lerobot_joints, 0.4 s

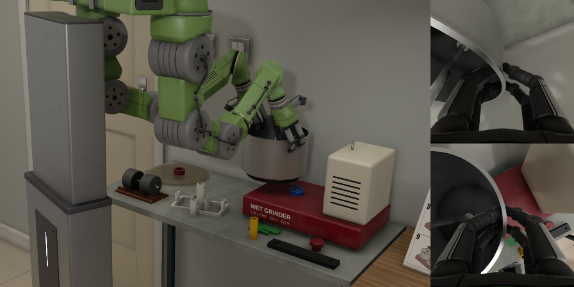R joints -21 4 51 67 125 123 -106, 608 -50 243, 42 -6 -91, -16 -99 -1, 0, tips 18 -5 146, 18 6 146, -18 6 146, -18 -5 147. L joints -3 4 53 62 143 118 45, 644 156 246, 41 -7 -91, 16 99 0, 0, tips 19 5 145, 18 -7 146, -18 -7 145, -18 5 145. Torso joints 755. Base. Camera -639 -1288 784, 58 76 -30, 80 -60 3
{"right_j1.pos": -21.3, "right_j2.pos": 3.8, "right_j3.pos": 50.6, "right_j4.pos": 67.0, "right_j5.pos": 125.2, "right_j6.pos": 122.6, "right_j7.pos": -106.2, "right_grip.pos": 0, "right_thumb_x.pos": 18.2, "right_thumb_y.pos": -5.4, "right_thumb_z.pos": 145.7, "right_index_x.pos": 18.4, "right_index_y.pos": 6.0, "right_index_z.pos": 146.5, "right_middle_x.pos": -18.4, "right_middle_y.pos": 6.0, "right_middle_z.pos": 145.6, "right_ring_x.pos": -18.4, "right_ring_y.pos": -5.5, "right_ring_z.pos": 146.5, "left_j1.pos": -3.2, "left_j2.pos": 4.4, "left_j3.pos": 53.5, "left_j4.pos": 62.4, "left_j5.pos": 142.9, "left_j6.pos": 117.8, "left_j7.pos": 44.9, "left_grip.pos": 0, "left_thumb_x.pos": 18.8, "left_thumb_y.pos": 5.0, "left_thumb_z.pos": 145.4, "left_index_x.pos": 18.4, "left_index_y.pos": -6.5, "left_index_z.pos": 145.9, "left_middle_x.pos": -18.4, "left_middle_y.pos": -7.0, "left_middle_z.pos": 145.1, "left_ring_x.pos": -18.4, "left_ring_y.pos": 4.7, "left_ring_z.pos": 145.3, "t1.pos": 755.3, "forward.pos": 0.0, "left.pos": 0.0, "turn_left.pos": 0.0}

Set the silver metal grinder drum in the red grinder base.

{"right_j1.pos": -14.9, "right_j2.pos": -0.6, "right_j3.pos": 53.9, "right_j4.pos": 69.7, "right_j5.pos": 121.8, "right_j6.pos": 126.3, "right_j7.pos": -106.8, "right_grip.pos": 0, "right_thumb_x.pos": 18.1, "right_thumb_y.pos": 26.2, "right_thumb_z.pos": 122.1, "right_index_x.pos": 18.4, "right_index_y.pos": -39.8, "right_index_z.pos": 107.7, "right_middle_x.pos": -18.4, "right_middle_y.pos": -36.4, "right_middle_z.pos": 109.4, "right_ring_x.pos": -18.4, "right_ring_y.pos": 39.6, "right_ring_z.pos": 107.5, "left_j1.pos": -10.3, "left_j2.pos": 12.9, "left_j3.pos": 48.4, "left_j4.pos": 56.8, "left_j5.pos": 145.5, "left_j6.pos": 113.9, "left_j7.pos": 45.6, "left_grip.pos": 0, "left_thumb_x.pos": 18.4, "left_thumb_y.pos": -27.2, "left_thumb_z.pos": 121.7, "left_index_x.pos": 18.4, "left_index_y.pos": 37.3, "left_index_z.pos": 108.9, "left_middle_x.pos": -18.4, "left_middle_y.pos": 36.0, "left_middle_z.pos": 110.3, "left_ring_x.pos": -18.4, "left_ring_y.pos": -37.4, "left_ring_z.pos": 109.8, "t1.pos": 755.9, "forward.pos": 0.0, "left.pos": -0.1, "turn_left.pos": 0.0}
